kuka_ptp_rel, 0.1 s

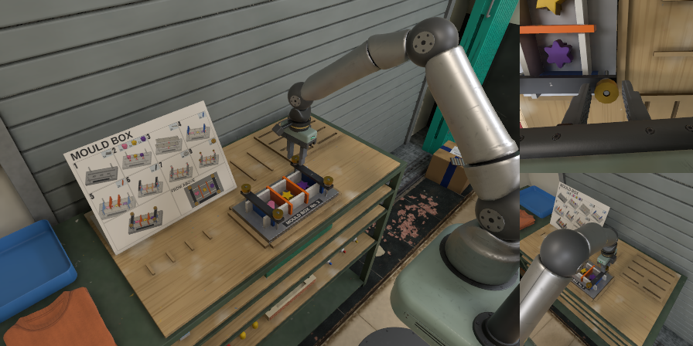R joints 12 43 23 92 -20 49 -77, 605 34 106, 0 0 -100, 100 8 0, 38. Torso joints 534. Camera -15 710 807, 59 -49 -64, -65 -76 0

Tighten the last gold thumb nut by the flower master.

PTP_REL {A1 1.74, A2 0.65, A3 2.78, A4 -0.01, A5 -2.65, A6 0.69, A7 -10.33}
